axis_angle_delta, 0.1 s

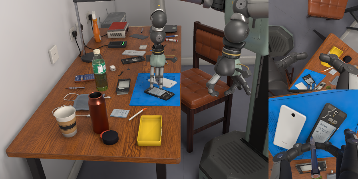R 483 -197 67, 3 -2 -100, 55 84 0, 5, tips 0 -13 129, 23 81 144, 0 10 131, -23 81 144. L 473 287 217, 18 1 -98, 98 -2 18, 26, tips 0 23 129, 23 -102 129, 0 -21 131, -23 -102 129. Base. Camera 1066 996 770, -30 -81 -49, -92 39 -8

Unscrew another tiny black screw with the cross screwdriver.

right position: 0.1 -0.2 0.0; rotation: 0.00 0.00 -1.00 29.9; gripper: 0.0; thumb: 0.0 2.1 -1.7; index: 0.0 0.1 0.0; middle: 0.0 -3.3 -3.1; ring: 0.0 0.1 0.0
left position: 0.0 0.0 0.0; gripper: 2.7; thumb: 0.0 0.1 0.0; index: 0.0 0.0 0.0; middle: 0.0 0.0 0.0
base: 0.0 0.0 0.0
